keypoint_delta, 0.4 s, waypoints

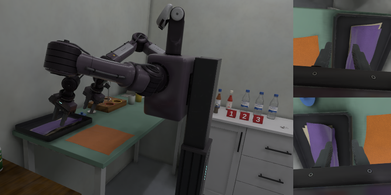R -293 390 1151, -34 93 15, 84 37 -39, 38. L -382 391 958, -33 93 15, -84 -37 39, 40. Base. Camera 489, 2 25 97, 100 -8 0

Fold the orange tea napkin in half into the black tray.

R544485493526520487541505479 L546486493528519486533502484 B500500500
